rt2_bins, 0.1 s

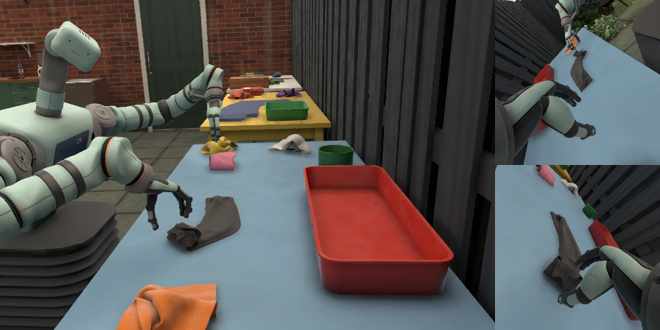R 472 -221 71, 8 6 -100, 71 69 10, 58, tips 13 4 104, 18 74 105, 3 75 105. L 511 253 153, 0 0 -100, -21 98 0, 50, tips 13 -8 105, 18 -71 105, 3 -71 105. Base. Camera 700 -1008 425, -6 96 -29, 100 5 -4

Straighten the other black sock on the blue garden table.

0 128 128 128 130 127 128 71 128 128 128 128 128 128 128 128 128 128 128 128 128 128 128 98 128 128 128 128 128 128 128 128 128 128 128 128
